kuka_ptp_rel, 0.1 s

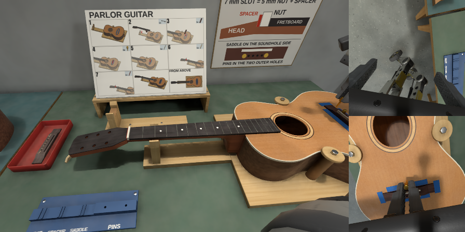R joints 86 111 -73 87 -86 103 -88, 210 -630 1022, 1 5 -100, 90 -43 -1, 8. L joints 149 90 -127 135 -74 105 -92, 269 328 1033, 0 -1 -100, 65 -76 1, 110. Torso joints 400. Base. Head -30 41. Camera 113 -42 1281, 65 -38 -66, -50 -87 0

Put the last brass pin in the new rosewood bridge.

R: PTP_REL {A1 0.11, A2 1.63, A3 -1.07, A4 -1.68, A5 -0.14, A6 -0.64, A7 -3.38}
R: GRIP(0.5)
